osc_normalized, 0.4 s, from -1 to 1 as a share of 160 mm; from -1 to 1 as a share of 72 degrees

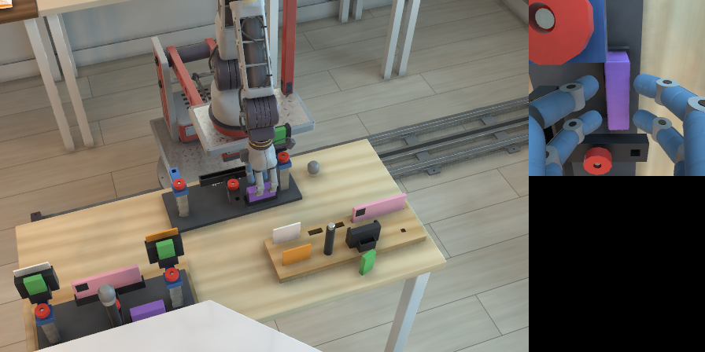R 652 -47 77, 1 0 -100, 100 -1 1, 30, tips 18 -23 147, 18 23 147, -18 23 147, -18 -23 147. Base. Camera 1684 -419 1311, -63 23 -74, 35 94 0

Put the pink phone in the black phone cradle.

[0.009, 0.010, 0.412, -0.002, 0.006, -0.007, 0.70, 0.000, 0.010, 0.000, 0.000, -0.011, 0.000, 0.000, -0.008, 0.000, 0.000, 0.011, 0.000, 0.000, 0.000, 0.000]
